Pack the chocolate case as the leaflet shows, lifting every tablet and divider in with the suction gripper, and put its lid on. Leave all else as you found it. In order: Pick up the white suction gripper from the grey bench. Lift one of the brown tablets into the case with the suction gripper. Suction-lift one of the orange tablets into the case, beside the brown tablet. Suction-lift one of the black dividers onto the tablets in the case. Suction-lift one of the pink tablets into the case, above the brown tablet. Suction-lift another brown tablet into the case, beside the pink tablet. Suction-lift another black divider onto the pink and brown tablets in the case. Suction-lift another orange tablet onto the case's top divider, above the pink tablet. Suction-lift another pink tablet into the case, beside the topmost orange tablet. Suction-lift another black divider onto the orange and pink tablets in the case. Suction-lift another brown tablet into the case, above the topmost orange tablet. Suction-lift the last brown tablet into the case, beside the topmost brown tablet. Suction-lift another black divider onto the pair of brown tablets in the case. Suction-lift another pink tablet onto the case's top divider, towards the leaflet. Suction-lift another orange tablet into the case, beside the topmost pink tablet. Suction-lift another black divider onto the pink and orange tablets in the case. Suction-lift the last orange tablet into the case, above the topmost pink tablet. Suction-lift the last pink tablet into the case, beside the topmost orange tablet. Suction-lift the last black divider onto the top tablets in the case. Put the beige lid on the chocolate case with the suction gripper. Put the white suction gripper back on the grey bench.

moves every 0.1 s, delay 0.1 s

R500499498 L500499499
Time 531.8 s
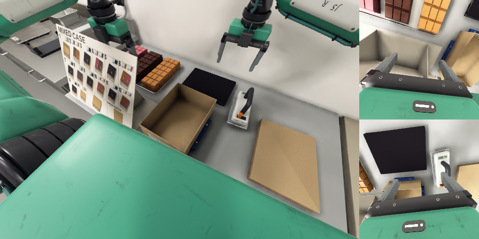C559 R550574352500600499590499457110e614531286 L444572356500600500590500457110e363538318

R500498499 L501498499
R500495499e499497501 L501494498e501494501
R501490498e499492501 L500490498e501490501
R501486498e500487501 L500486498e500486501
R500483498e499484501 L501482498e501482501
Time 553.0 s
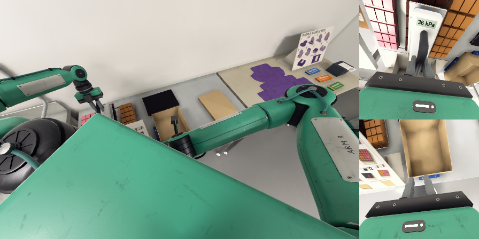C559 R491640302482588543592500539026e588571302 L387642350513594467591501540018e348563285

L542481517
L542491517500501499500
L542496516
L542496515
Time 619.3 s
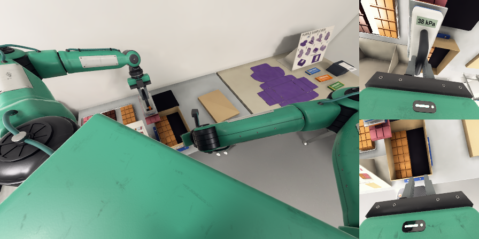C559 R509640310481588543592500540026e608565293 L454637365514593467592500540018e373560332

L564496463e530503528
L564496463e536504530
L560497465e538504529
L553497469
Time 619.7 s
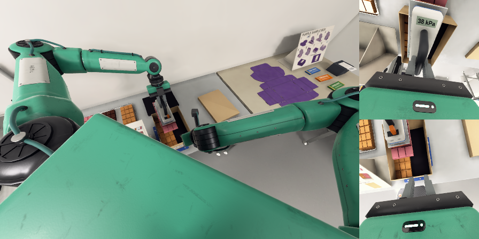C559 R509640310481588543592500540026e608564293 L481637350514593467592500539018e387561344

L538497477
L523496485
L510496493
hold
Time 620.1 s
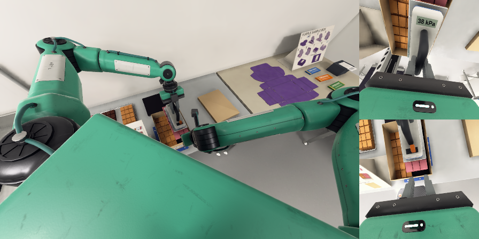C559 R509640310481588543592500540026e607564293 L492637343514593467592500539018e395563349

hold
hold
hold
R503499499 L506497494
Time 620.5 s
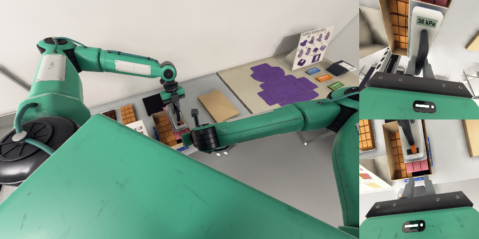C559 R509640310481588543592500540026e608564293 L493637344515593467592500539018e396563350

R504500500 L510498491
R505503500 L509501491
R504509502 L505506495
R499520509 L502515498
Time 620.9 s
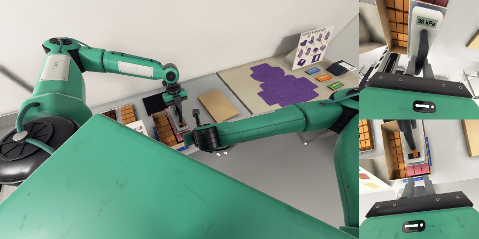C559 R510642311481588543592500540026e609565293 L496639341515593467592500539018e399564351

R494531517 L502524499e509510503
R490536525 L502530500499500500500e512511504
R488535529 L502529500
R491526522 L502520499
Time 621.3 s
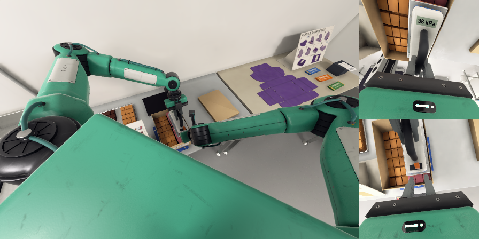C559 R506657321481588543592500540026e603575294 L497652341515593466592500539018e402569352

R493515513 L501511499
R493505503501501500500
R492501496 L501498498
R491499495
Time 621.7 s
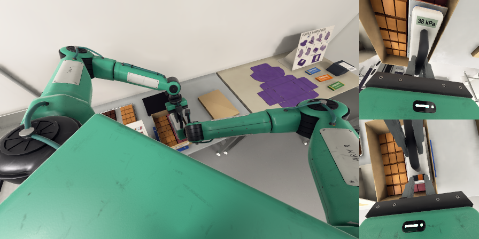C559 R503662325482588543592500539026e599578296 L497656341514593466592500539018e403571352

R492499495
R495499496
hold
hold
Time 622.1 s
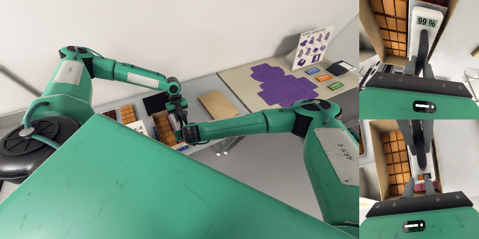C559 R501662324482588543592500539026e597579296 L497656341515593466592500539018e403571352

hold
hold
R501493499 L500492498
R502486499 L500485498
R506475501 L500474499
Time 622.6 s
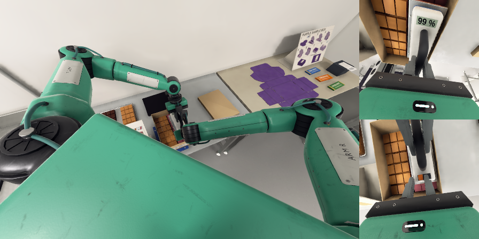C559 R501659324482588543592500539026e598577296 L497653341515593466592500539018e403570352

R511467503 L499467499
R514468504 L500467499
R513475503 L501474498
R508485501 L500484498
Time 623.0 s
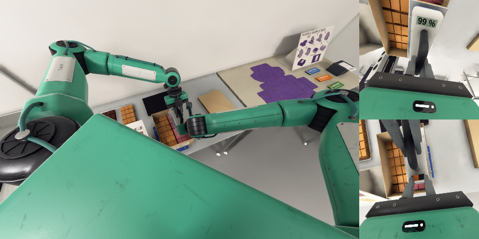C559 R506647326482588543592500539026e603567296 L497641341515593466592500539018e400565352

R504493497 L500492499
R506498486
R510499475
R513499469 L499497501501502500500e502496501
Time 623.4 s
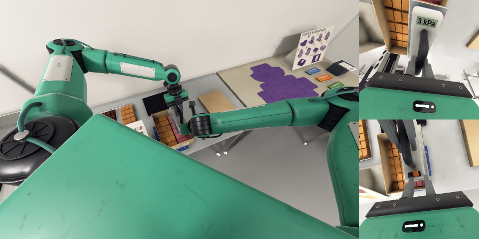C559 R509645321482588543592500539026e607566294 L497640341515593466592500539018e400565351

R513499469 L496497505501506500500
R508499477 L489498515500513500500
R501499487 L482499524500519500500
R493498493 L476498534500525500500
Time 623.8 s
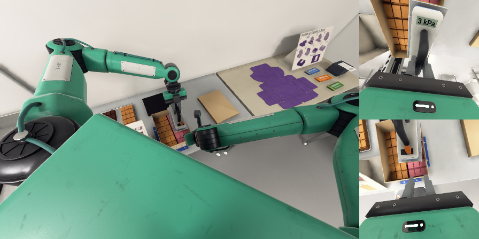C559 R512645312482588544592500539026e610568292 L492640348508593464598500522018e399564352

R488496493 L472498539500529500500
R485494492 L472498540501531501500e507496504
R483493490 L472498541501531501500e509494505
R482493490 L473497542501531500500e510496505
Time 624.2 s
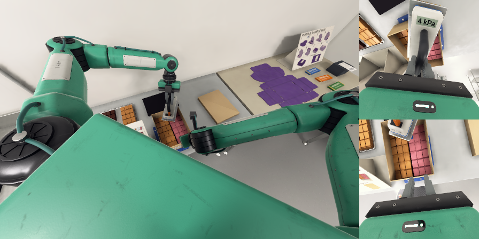C559 R506643309482588543592500539026e604568295 L479640366491593464597500476018e402562352

R481493490 L472497543501532500500e510495505
R484494491 L471498543501532500500
R489495493 L472500542500531500500
R493496496 L473508542500531501500
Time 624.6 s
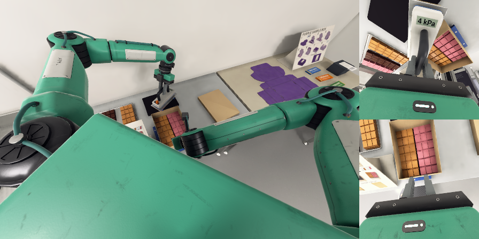C559 R499639306482588543592500539026e597568298 L466639385476593471575499434018e404560354

L475518541501530501500
L480527534501525500500e514508505
L485530525501519500500
L491524514501511500500
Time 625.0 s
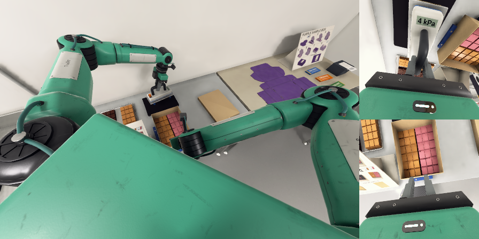C559 R498641305482588543592500539026e596569298 L457652400466592482546499411018e409565355

L497515505501505500500
L500505500
hold
R500499498
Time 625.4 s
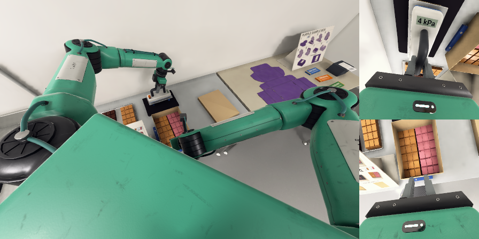C559 R498641305482588543592500539026e596569298 L455656402466593484542500409018e410567355

L501497499
L501498499
L501502499
L501506498
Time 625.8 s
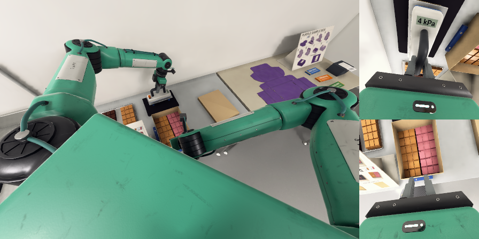C559 R498641305482588543592500539026e596569299 L455657402466593484542500409018e410567355

R501499498 L501512498
L501516498
L500513499
L500506499
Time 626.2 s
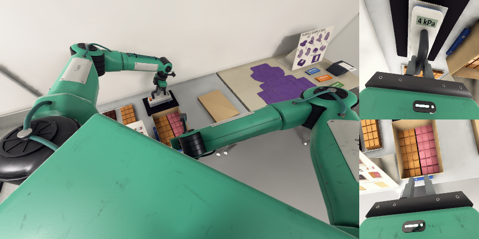C559 R498641305482588543592500539026e596569299 L456663402466593484542500409018e412571356

L500502498
L500500498
L500490498
L500478498e497489501
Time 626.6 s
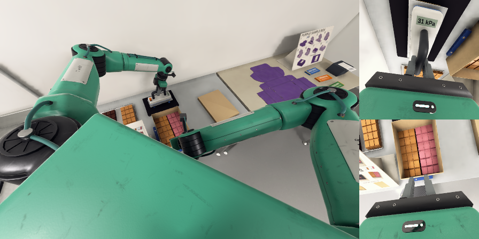C559 R498641305482588543592500539026e596569299 L455663402466592484542500409018e411570356

L500462499e495482501
L501453497e492479499
L504455492500497500500
L508463486500491501500
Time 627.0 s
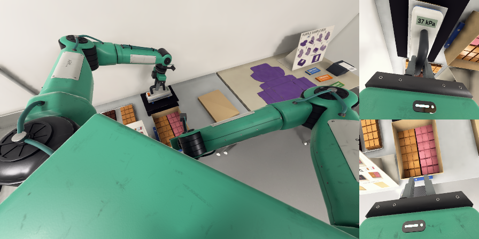C559 R498640305482588543592500539026e596569299 L456646401466593483543500410018e407562355

L516476477500483501500
L523488467500476500500
L527494460500471500500
L528496456500468500500e498504499
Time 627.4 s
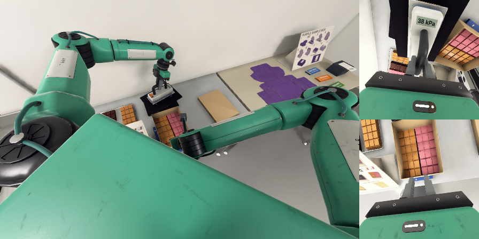C559 R498640305482588543592500539026e596569298 L465640388473593473571500429018e405561354

L525497454500468500500e493501497
L523497453500467500500e491502496
L520497452500467500500e486505493
L517498452500468499500e482503491
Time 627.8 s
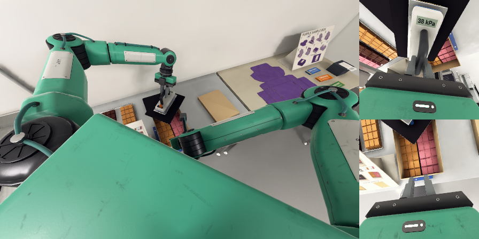C559 R498640305482588543592500539026e596569299 L475640369489593465596501472018e400562352

L513498450500468499500e480503489
L510498450499468500500e479502488
L508497452499469500500e479501487
L507497458500473500500e481501488
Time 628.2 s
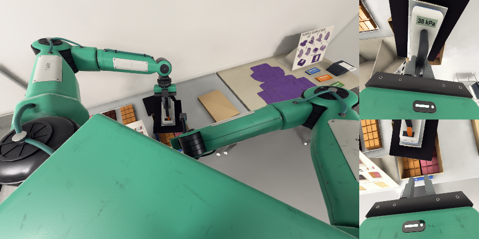C559 R498640305482588543592500539026e596569299 L480640348507593464598500519018e390563346

L505498469500480499500e488501491
L503498480499488499500
L502498490499494500500
hold
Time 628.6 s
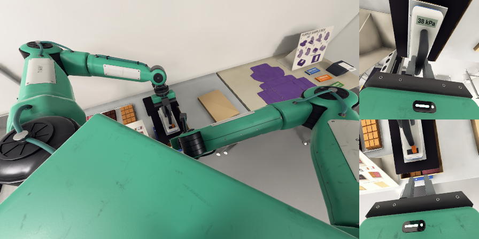C559 R498640306482588543592500539026e597569299 L482640340515593466592500539018e386563343

hold
hold
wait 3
L500498499501500500500
hold
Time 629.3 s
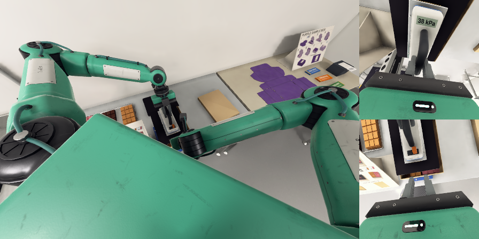C559 R498640305482588543592500539026e597569299 L482640339515593466592500539018e386563343

hold
hold
R503499499 L506499496501500502500
R505499500 L512500493501500505500
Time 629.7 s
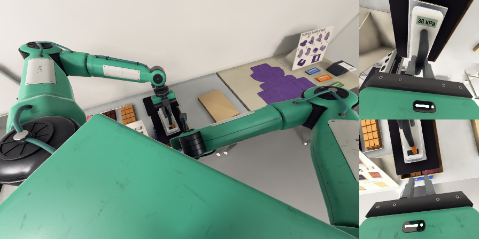C559 R499640306482588543592500539026e597569299 L483640339514593467592500539018e387563344

R506499501 L515501492501501506500
R506500501 L515501493501500505500
R504500500 L510500495501500503500
R500500499 L504500497
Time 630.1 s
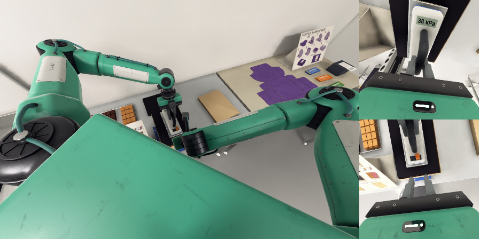C559 R500640307482588543592500539026e598568298 L488642337507594468592507539018e395564349

R497506503500499500500 L499503498500500497500
R495515509 L497508499499500495500
R492529520 L496517500499500495500
R488540529 L497524500499500496500
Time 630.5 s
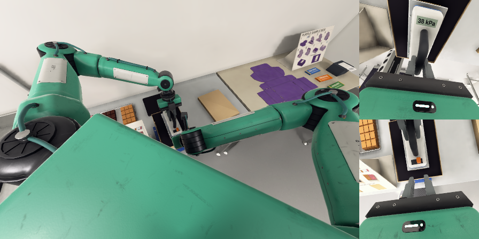C559 R498648312482588543592500540026e597572298 L487647337512594467592502539018e393567348

R489538528 L498524500
R491529521 L498518500500500499500e503504501
R494516510 L499508498e503501501
R494504500 L500500498
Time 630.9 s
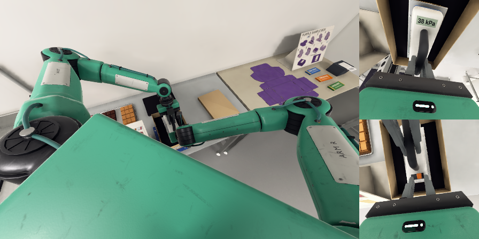C559 R494661321481588543592500540026e591579299 L486655337515593466592500539018e393569347

R492499495
R489499494
R491499496
hold
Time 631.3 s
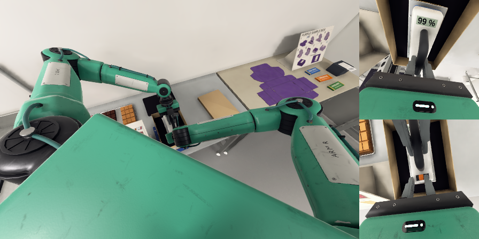C559 R490661320481588543592500540026e588581300 L486655337515593466592499539018e393570347

R500499498
hold
hold
hold
R501493499 L500493499
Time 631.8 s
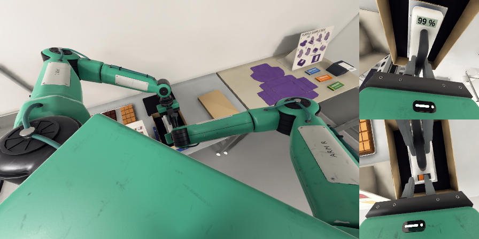C559 R490661320481588543592500540026e587581300 L486655337515593466592500539018e393570347

R502486499 L500486498
R507475501 L501474498
R513468503 L501466499
R514469504 L501467499
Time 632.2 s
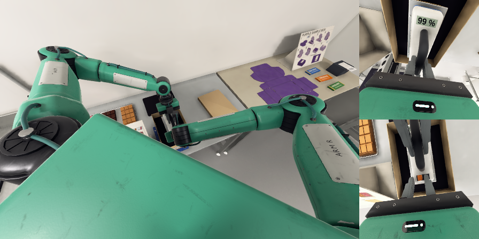C559 R492653321481588543592500540026e591574300 L486648337515593467592500539018e391566346

R512477503 L500476498
R508486501 L500486498
R505495495 L500494499
R507499484
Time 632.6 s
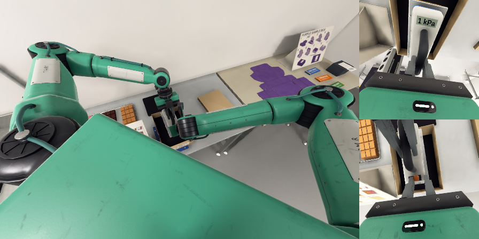C559 R496645322481588543592500540026e595569299 L486640337515593466592500539018e389564346

R512499473 L500497500
R514499467 L499497502
R513500468 L497497508
R507499478 L491498519
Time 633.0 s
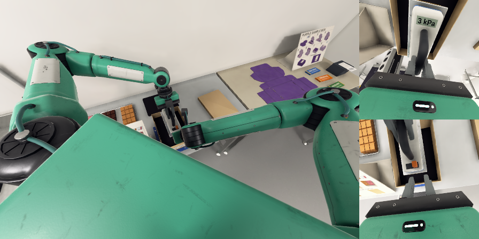C559 R501645311481588543592500540026e600570297 L485640338515593466592500539018e389564345

R500498489 L484498529
R493497493 L472498534e485494490
R488496493 L460498533e480494485
R486494492 L446498529e472495477
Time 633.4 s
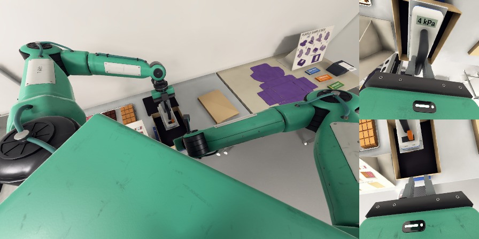C559 R500644306481588543592500540026e597570298 L476640351515593466592500539018e382562340

R485492491 L435498525e468496471
R484492491 L431498521e467494468
R485494492 L431498519
R489495494 L432498517
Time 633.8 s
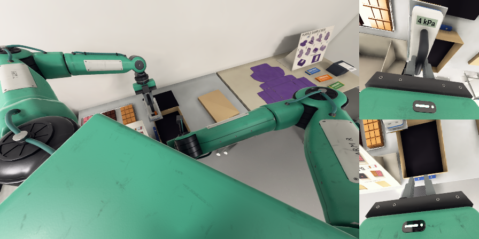C559 R494641303481588543592500540026e591571301 L447640362515593466592499539018e367559326

R493496495 L433498515
R497497497 L433498512
L434500509
R500499498 L436504503
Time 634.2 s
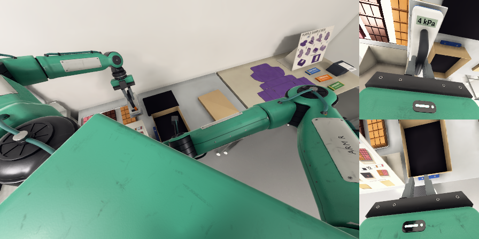C559 R491640302481588543592500540026e589571302 L417640368515593466592499539018e359558313

L439509497500500501500
L442514488
L446518480
L453518475
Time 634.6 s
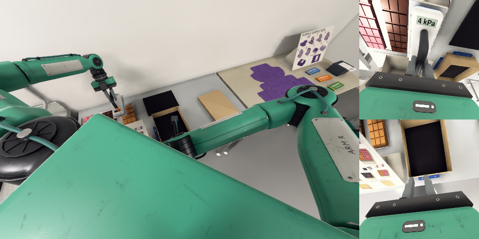C559 R491640302481588543592500540026e589571302 L391645365515593466592500539018e353557302

L460515474
L471510480e494499487
L482505488e496501493
L493501494e499501499
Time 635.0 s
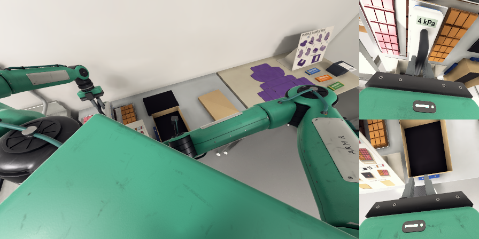C559 R491640302481588543592500540026e589570302 L375652357514593466592500539018e351555296

Le501500502
hold
hold
hold
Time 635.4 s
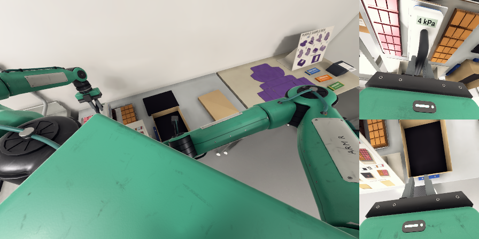C559 R491640302481588543592500540026e589571302 L374653356514593465592500539018e351556295

hold
hold
L501497499
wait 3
L503498491
L507501483
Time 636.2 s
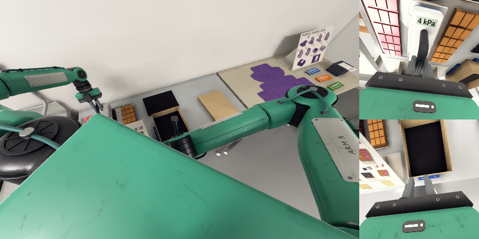C559 R491640302481588543592500540026e589571302 L375653355514593466592500539018e350555294

L508508477500499500500
L509514476
L506515485
L503512494
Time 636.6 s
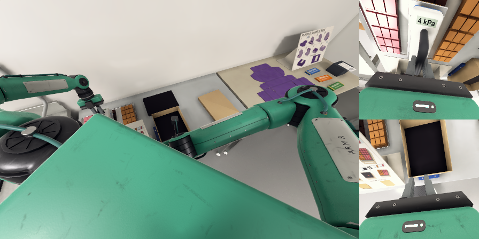C559 R491640302481588543592500540026e589571302 L378659347514593466592500539018e350554292

L501506499
L501502499
L502497500
L505488502
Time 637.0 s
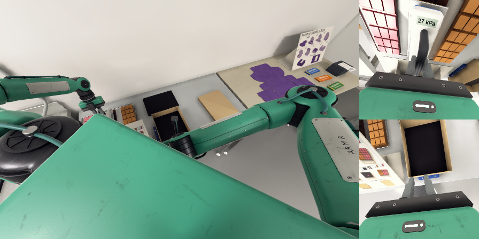C559 R491640302481588543592500540026e588571302 L378660347514593466592500540018e350554293

L515471507e498503496
L527456513
L540453520
L548458526
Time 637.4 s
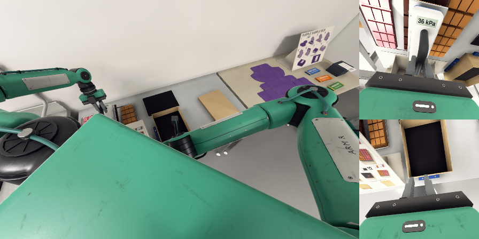C559 R491640302481588543592500540026e589571302 L389645353514593465592501540018e350555293

L552470530
L553483529
L556491522
L558495514
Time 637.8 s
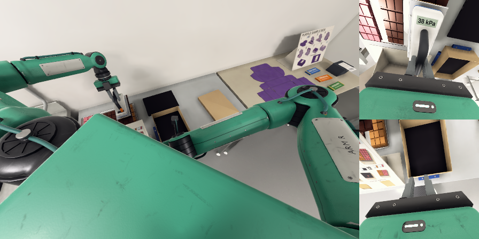C559 R491640302481588543592500540026e589571301 L412637365514593465592501540018e357558309

R501499497 L563496504
L565496497
L567496493e527503537
L567496491e529500536
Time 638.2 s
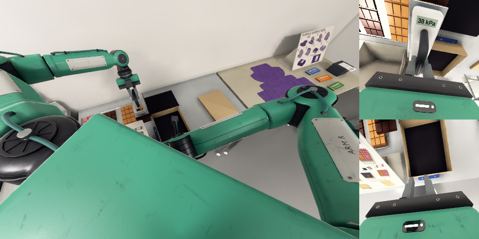C559 R491640302481588543592500540026e588571302 L440637366514593466592501540018e367560325

L565496487
L558497481
L545496474
L531496468
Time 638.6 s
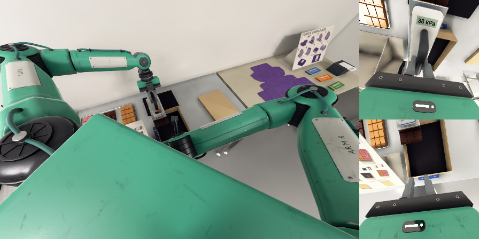C559 R490640302481588543592500540026e588571301 L465637359514593466592500540018e377561336

L521497463
L517497461
L515497463500501500500
L513497467
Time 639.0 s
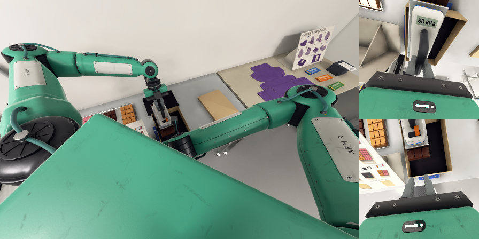C559 R490640302481588543592500540026e588571302 L474637344515593467592500539018e380562338

L510497475
L506497484
L503497493
L501497497e500497501
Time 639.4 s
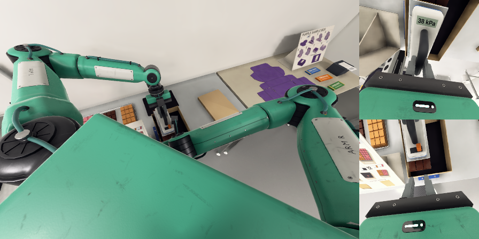C559 R490640302481588543592500540026e588571302 L476637337514593466592500539018e380563339

Le501497501
hold
L500497498
L500497492
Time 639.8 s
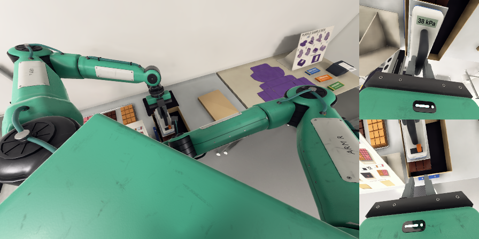C559 R490640302481588543592500540026e588571302 L476638336514593466592500539018e381563339

R500500499 L500497487
R499503501 L500501488
R498509504 L500506493
R494521514 L500516496
